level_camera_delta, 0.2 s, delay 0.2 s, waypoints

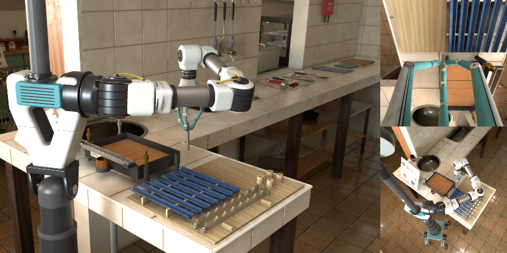R 3 541 1654, 1 100 0, -95 1 -31, 14, tips 0 -14 198, 11 7 199, -12 7 199. Base. Camera 743, 1 31 95, 100 -2 0

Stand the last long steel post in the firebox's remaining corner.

R457512508501500500486t500518493i478487489m523485489 B501500500
